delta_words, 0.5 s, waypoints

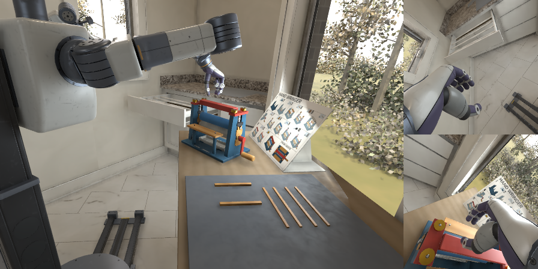R 62 164 1042, 1 100 0, 85 -1 53, 36, tips 15 21 124, 24 72 125, 6 73 125, -10 40 66, -22 39 59. L -571 38 1178, 0 100 0, -28 0 -96, 42, tips 15 -18 125, 21 -75 125, 4 -76 125, -12 -76 122, -27 -78 109. Base. Camera 1258, 2 35 94, 100 -4 0

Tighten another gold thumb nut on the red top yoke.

R right 52 down 2 near 58 ccw 34 open 1t500500500i500500500m500501500r500501500l500500500 L right 0 tipaway 0 open 1t500501500i500501501r500500500 B500500500
